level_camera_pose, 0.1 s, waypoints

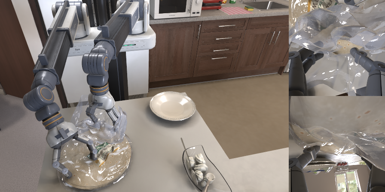R -204 560 382, 48 77 -42, 72 -8 69, 70, tips 0 -44 146, 12 43 146, -12 43 147. L -144 526 521, 1 100 -8, -94 4 34, 55, tips 0 37 146, 12 -35 146, -12 -36 146. Camera 1496, 0 60 80, 100 0 0
R449640346548577458572492569070t500500500i500500500m500500500 L464631380501600492406504534055t500500500i500500500m500500500

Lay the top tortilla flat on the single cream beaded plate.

R449642346548578459571492570069i500497500 L463639378502600494406504533056
